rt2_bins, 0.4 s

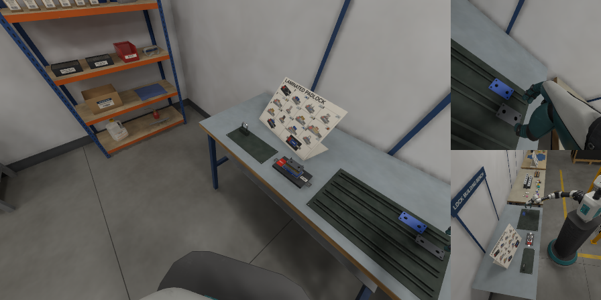R 414 -648 91, 0 0 -100, 81 -59 0, 52, tips 15 13 124, 24 80 125, 6 81 125, -10 40 66, -21 39 60. Base. Camera 68 14 691, 66 19 -73, 26 -96 0

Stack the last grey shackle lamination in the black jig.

0 129 129 125 128 128 128 115 128 128 128 128 128 128 128 128 128 128 128 128 128 128 128 128 128 128
